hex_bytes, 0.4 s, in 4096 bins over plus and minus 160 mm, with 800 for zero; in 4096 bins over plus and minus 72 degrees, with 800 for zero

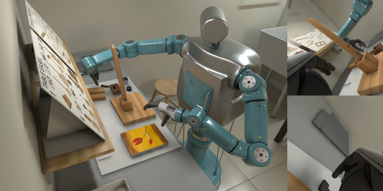R -262 815 1229, 22 97 8, -11 -6 99, 25, tips 15 18 125, 15 74 125, 6 44 74. L 92 737 821, -50 82 28, 71 57 -41, 96, tips 15 12 123, 21 -106 124, 4 -106 125. Camera 895, 3 60 80, 100 -5 0

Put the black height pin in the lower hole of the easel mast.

77D97F8F086A746846CFA7FA8427FD8028138038017FF7F7800800800800800800000800800800800800800800800800
